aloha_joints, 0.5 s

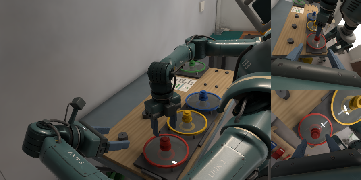R joints 91 -15 -85 82 -89 95 -58, 327 171 997, 0 0 -100, -42 -91 0, 61. L joints 58 79 -49 87 -38 101 -85, 381 351 1076, -18 -82 -54, -98 21 0, 80. Torso joints 395. Base. Camera 17 674 1478, 56 -68 -48, -81 -58 -12
[1.014, 1.376, -0.853, 1.517, -0.668, 1.757, -1.491, 0.73, 1.593, -0.266, -1.481, 1.424, -1.559, 1.656, -1.013, 0.55, 0.395, 0.000, 0.000, 0.000]

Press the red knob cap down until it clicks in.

[1.008, 1.377, -0.856, 1.517, -0.670, 1.752, -1.497, 0.73, 1.717, -0.016, -1.389, 1.690, -1.398, 1.728, -0.971, 0.72, 0.398, 0.000, 0.000, 0.000]
